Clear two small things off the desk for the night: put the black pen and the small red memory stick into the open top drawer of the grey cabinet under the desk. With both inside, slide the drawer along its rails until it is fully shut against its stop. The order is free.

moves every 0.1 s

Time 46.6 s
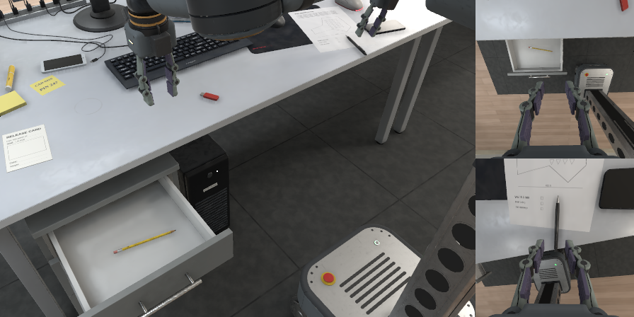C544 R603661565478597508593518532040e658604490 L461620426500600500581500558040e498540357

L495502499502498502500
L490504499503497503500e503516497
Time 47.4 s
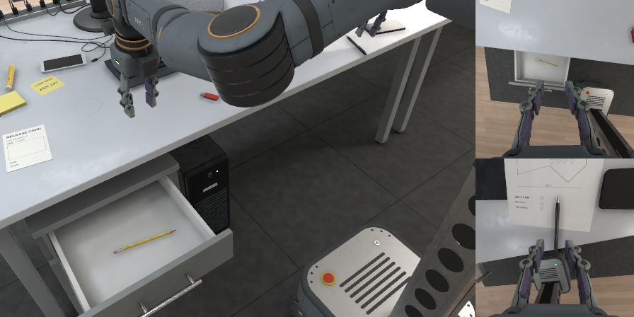C544 R603661565478597508593518532040e658604490 L449629427489599509572502569040e502559356

L483537516507487507500
L489541523506486506500
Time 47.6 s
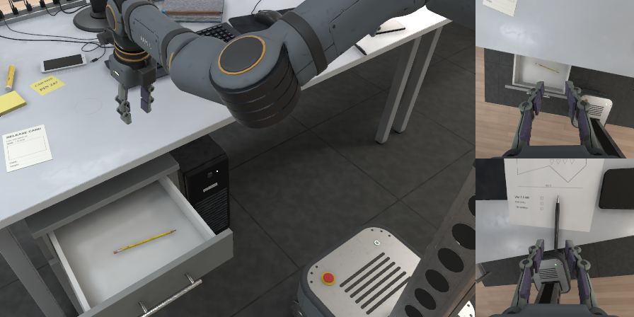C544 R603661565478597508593518532040e658604490 L445636430484598513566501575040e505569359

L497545530505487505500
L506546539504488503500
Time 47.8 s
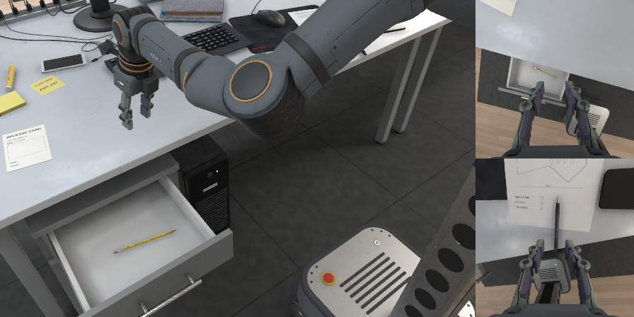C544 R603661565478597508593518532040e658604490 L444642434482597514561500579040e509580365

L514546549503490502500
L523542558502491501500
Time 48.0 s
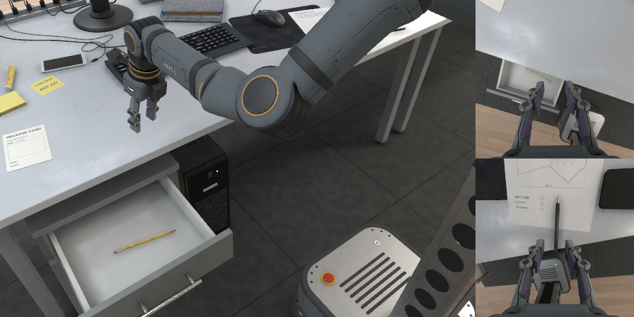C544 R603661565479597508593518532040e658604490 L446652443480597515555499583040e513589373

L531538566501493501500
L538531571
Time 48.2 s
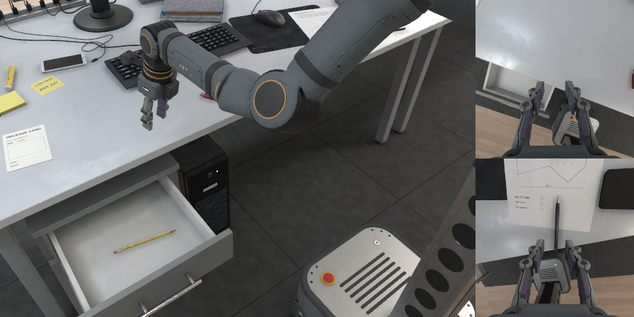C544 R603661565479597508593518532040e658604490 L451658454479597514552498586040e518597384

L543523575500498500500
L547515576499500500500
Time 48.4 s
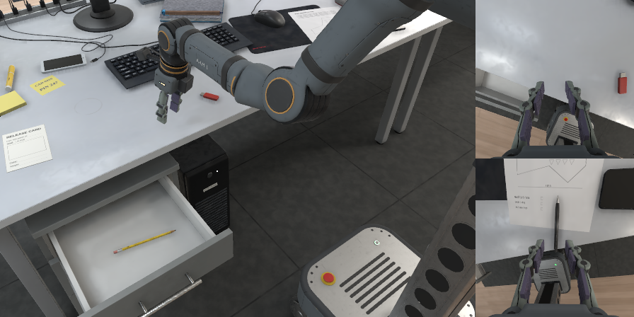C544 R603661565479597508593518532040e658604490 L458663466480597514551498586040e524601396

L548508574499502500500
L547501569
